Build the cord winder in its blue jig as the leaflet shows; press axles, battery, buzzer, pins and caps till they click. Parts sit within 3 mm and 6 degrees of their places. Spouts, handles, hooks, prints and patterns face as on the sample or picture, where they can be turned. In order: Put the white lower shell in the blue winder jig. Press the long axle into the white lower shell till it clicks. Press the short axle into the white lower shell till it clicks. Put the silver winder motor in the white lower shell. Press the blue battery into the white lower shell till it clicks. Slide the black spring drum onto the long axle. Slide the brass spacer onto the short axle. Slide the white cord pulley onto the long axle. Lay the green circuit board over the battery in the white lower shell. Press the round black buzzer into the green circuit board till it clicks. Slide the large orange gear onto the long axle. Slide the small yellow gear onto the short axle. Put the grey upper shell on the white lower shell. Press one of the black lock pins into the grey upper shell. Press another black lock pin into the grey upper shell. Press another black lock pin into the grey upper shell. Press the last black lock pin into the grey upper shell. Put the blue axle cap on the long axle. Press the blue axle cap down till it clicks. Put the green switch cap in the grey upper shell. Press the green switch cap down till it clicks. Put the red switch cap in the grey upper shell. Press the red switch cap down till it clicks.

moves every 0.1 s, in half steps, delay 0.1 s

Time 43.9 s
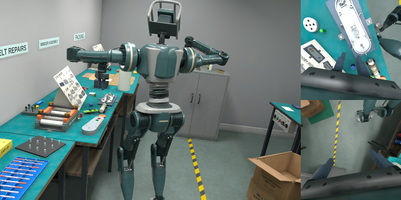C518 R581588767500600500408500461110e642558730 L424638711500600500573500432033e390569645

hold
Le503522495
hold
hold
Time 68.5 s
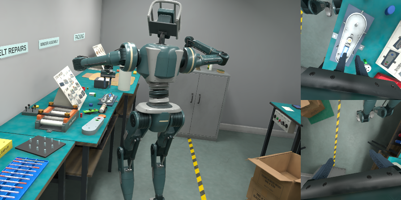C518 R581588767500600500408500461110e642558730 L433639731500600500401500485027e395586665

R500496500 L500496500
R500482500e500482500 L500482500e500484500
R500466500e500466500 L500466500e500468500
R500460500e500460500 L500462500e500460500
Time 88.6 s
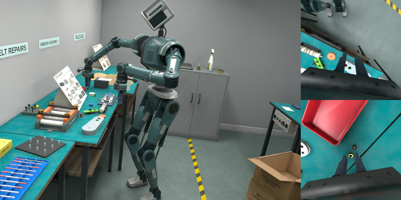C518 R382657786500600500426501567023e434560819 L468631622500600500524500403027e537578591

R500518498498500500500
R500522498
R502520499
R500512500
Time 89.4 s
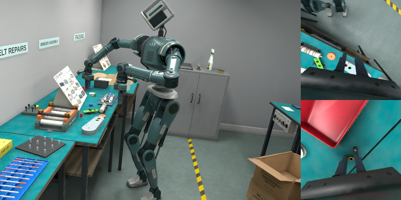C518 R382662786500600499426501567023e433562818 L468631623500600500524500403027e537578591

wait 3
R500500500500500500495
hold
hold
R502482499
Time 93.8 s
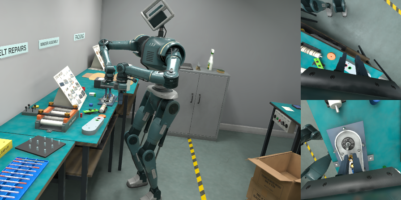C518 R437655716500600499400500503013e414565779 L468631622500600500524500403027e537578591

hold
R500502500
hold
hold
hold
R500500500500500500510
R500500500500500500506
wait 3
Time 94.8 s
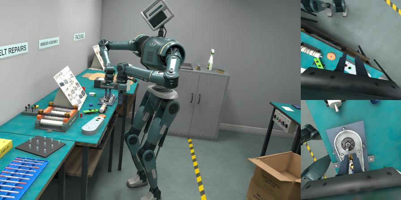C518 R437656716500600499400500503013e414565778 L468631622500600500524500403027e537578591

hold
R500496500
R500478502
R497460503
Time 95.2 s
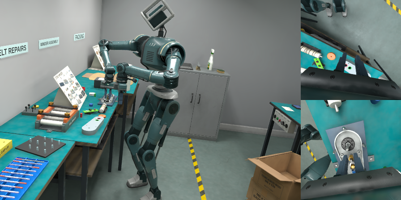C518 R437656716500600499400500503019e414565779 L468631622500600500524500403027e537578591

R486460513500496500500
R471470526500492500540e506470532
R449482547500484500540
R431490563500480500540
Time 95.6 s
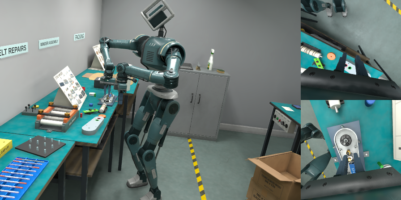C518 R434648719500600499400500500023e415560784 L468631622500600500524500403027e537578591

R422496574500478500534
R420500575500476500500
R421512577502476500500
R424522576502476500500
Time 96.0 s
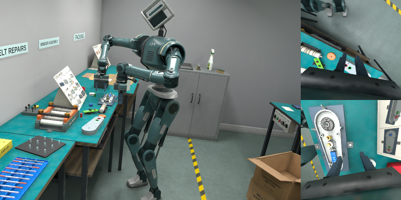C518 R418647733500600499401500484059e420557800 L468631623500600500524500403027e537578591

R431532572500476500500e523514539
R441538564500478500500e518520527
R460538544500486500500
R480534522500492500500
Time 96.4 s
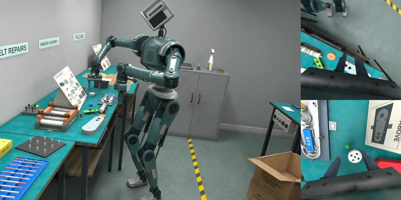C518 R403653748500600499405500468066e425559808 L468631623500600500524500403027e537578591

R492522506
R498508501
hold
hold
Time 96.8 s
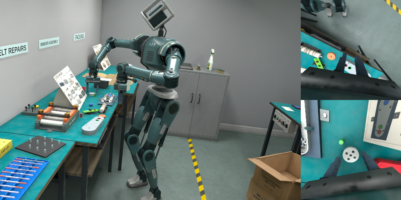C518 R400658751501600499406500465066e425561808 L468631622500600500524500403027e537578591

R502508500501500502500
R502518500
R502522500
R500518500
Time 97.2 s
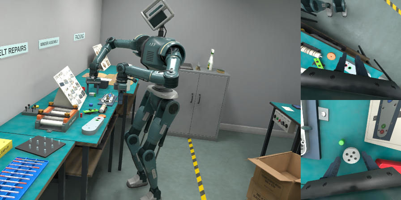C518 R400660751500600500406500465066e425562807 L468631622500600500524500403027e537578591

R500512500
R500504500
hold
R500498500500500500480
hold
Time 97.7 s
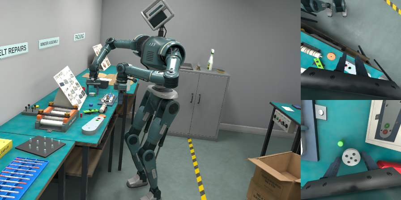C518 R400662751500600500406500465066e424563806 L468631623500600500524500403027e537578591

hold
hold
hold
hold
R500500500500500500494
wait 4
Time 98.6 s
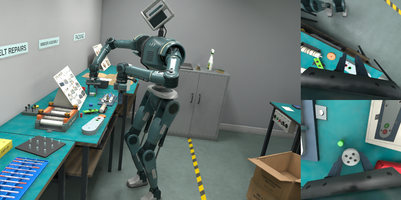C518 R400662751500600500406500465050e424563806 L468631622500600500524500403027e537578591

R500482500500502500500
R502462500500508500500
R508454500498518500500
R513456499500528498500
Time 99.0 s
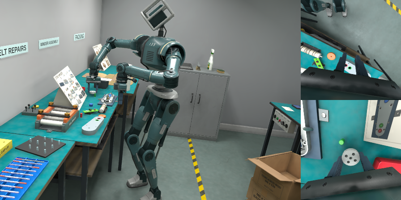C518 R401657751500600500405499469050e425561808 L468631622500600500524500403027e537578591

R518462492500534498500
R525468481500538500500
R533472465500538500500e492490490
R538474454500538500500e485492478
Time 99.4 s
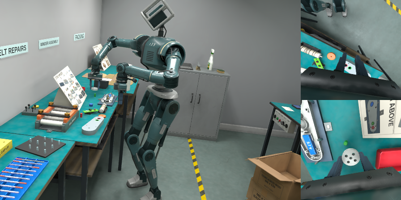C518 R405649748500600500400500494050e427559811 L468631623500600500524500403027e537578591

R541476442500538500500e479496468
R544480439500540500500e476496463
R547482435500540500500
R547484433500538500500
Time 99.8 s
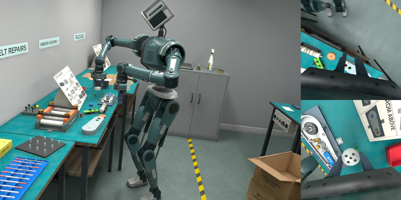C518 R415645736500600500402500522050e423558805 L468631623500600500524500403027e537578591

R550488432500538500500
R548490431500540500500
R550494432499540498500
R548496431498538500500e478508429
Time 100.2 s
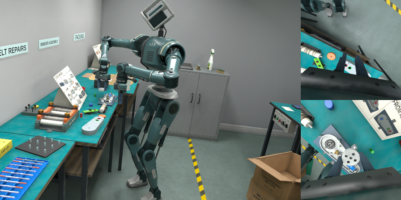C518 R425642722500600500412500548050e418559793 L468631622500600500524500403027e537578591

R547502435500536500500e481510425
R543508443500534500500e486512431
R531514456500526500500e492518449
R519518472498518500500e498520467
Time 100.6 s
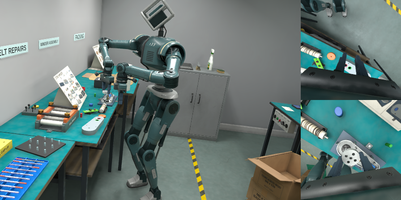C518 R435643709500600500427500569050e414561778 L468631622500600500524500403027e537578591

R509512488
R503504497
hold
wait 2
R498504501502500500500
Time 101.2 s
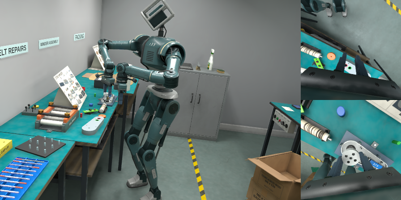C518 R437645707500600499431501573050e413564774 L468631622500600500524500403027e537578591

R498508500
R500512500
R500510500
R500510500
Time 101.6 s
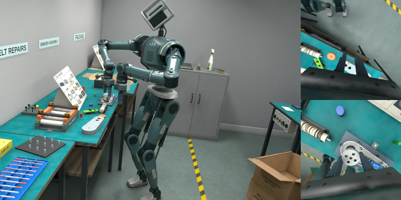C518 R436647707500600500431500573050e414564773 L468631622500600500524500403027e537578591

R500510500
R500510500
R500510500
R500512500
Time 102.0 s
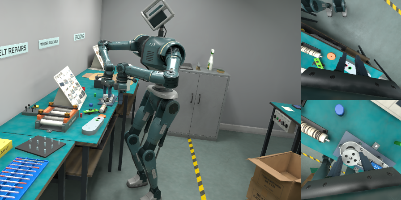C518 R436649707500600500431500573050e414566773 L468631622500600500524500403027e537578591

R500512500
R500510500
R500510500
R500510500
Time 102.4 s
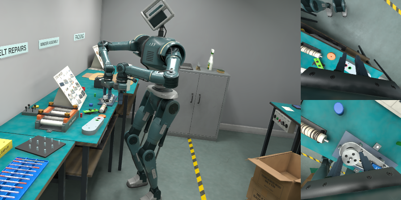C518 R436651707500600500431500573050e414567772 L468631622500600500524500403027e537578591

R500510500
R500510500
R500510500
R500510500
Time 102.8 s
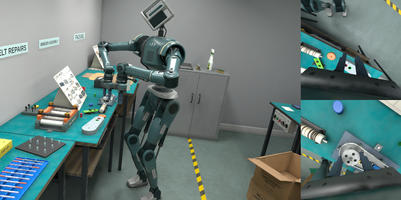C518 R436654707500600500431500573050e414568772 L468631622500600500524500403027e537578591

R500510500
R500510500
R500510500
hold
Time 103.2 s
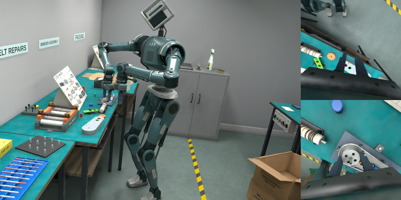C518 R436656707500600500431500573050e414570771 L468631622500600500524500403027e537578591

hold
hold
R500500500500500500510
hold
hold
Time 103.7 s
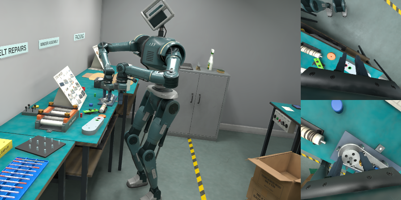C518 R436656707500600500431500573055e414570771 L468631622500600500524500403027e537578591

hold
R500496500
R500480500
R499460498
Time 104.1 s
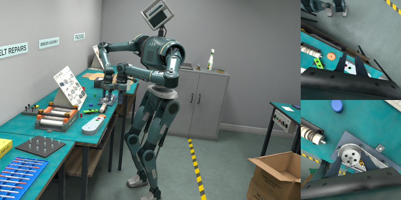C518 R436655707500600500431500573060e414570771 L468631622500600500524500403027e537578591

R493456488
R486462474500502500476e496478484
R474478446e496486458
R464490421500504500500e498494434
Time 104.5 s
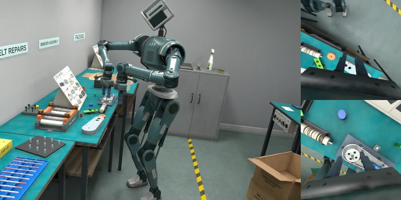C518 R434647703500600500432500573050e413566771 L468631623500600500524500403027e537578591

R464500405500504500500
R470504398500504500500
R474506395500506500500
R476506395500506500500
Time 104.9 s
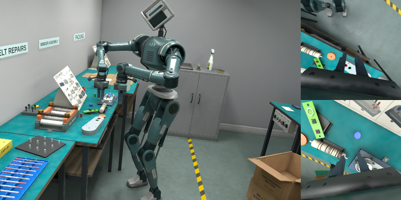C518 R427647683501600500434500575036e414566755 L468631622500600500524500403027e537578591

R476508395498506501500
R478510396498506501500
R481512403
R482516413500504500500
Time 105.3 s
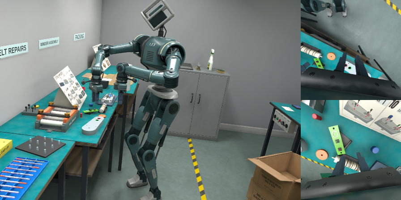C518 R423649660501600500438501578036e421570735 L468631623500600500524500403027e537578591

R488524441
R493528469500502502500
R496522491
R497508497
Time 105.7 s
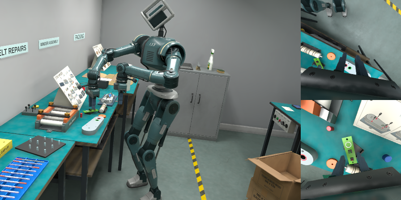C518 R421654650501600501439500579036e431575721 L468631622500600500524500403027e537578591

hold
R500500500
R500502500
R498512500
R499524498498500501500
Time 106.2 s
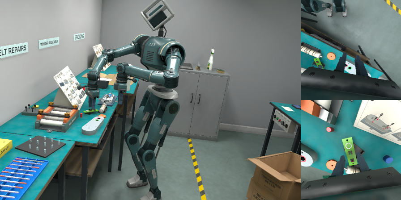C518 R421654649501600500439500579036e431576720 L468631623500600500524500403027e537578591

R499528498
R498522500
R500514500
hold
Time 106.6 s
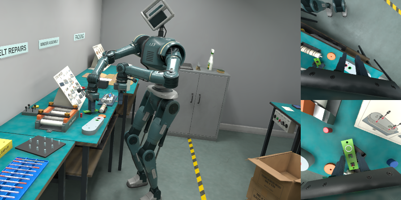C518 R421659649500600499439501579036e433579719 L468631622500600500524500403027e537578591

hold
R500498500500500500489
hold
R500500500
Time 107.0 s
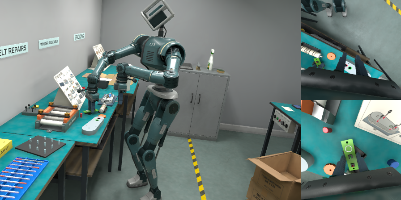C518 R421660649500600499439501579030e433579719 L468631622500600500524500403027e537578591

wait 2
R502500500500500500493
hold
R500500500500500500504
R498500500
